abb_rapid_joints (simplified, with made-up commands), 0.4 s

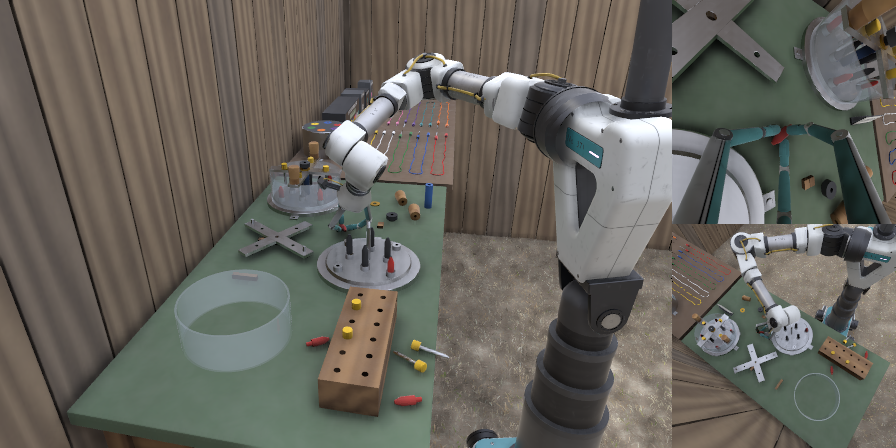R joints 103 67 -115 120 -125 98 9, 448 -439 23, 16 -58 -80, -73 -62 30, 13, tips 0 -13 199, 10 6 198, -12 8 199. Torso joints 306. Base. Camera 489 738 625, -2 -89 -45, -100 3 -2
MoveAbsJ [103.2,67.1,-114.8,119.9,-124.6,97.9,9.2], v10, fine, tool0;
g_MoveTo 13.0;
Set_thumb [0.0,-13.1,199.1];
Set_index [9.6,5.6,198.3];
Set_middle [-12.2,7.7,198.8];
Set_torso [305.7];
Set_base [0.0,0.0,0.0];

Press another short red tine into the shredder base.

MoveAbsJ [111.0,69.7,-107.8,121.8,-114.4,104.9,2.7], v200, fine, tool0;
g_MoveTo 0.0;
Set_thumb [0.0,-9.3,198.0];
Set_index [8.6,5.6,198.3];
Set_middle [-9.1,3.8,197.8];
Set_base [0.1,0.0,0.0];
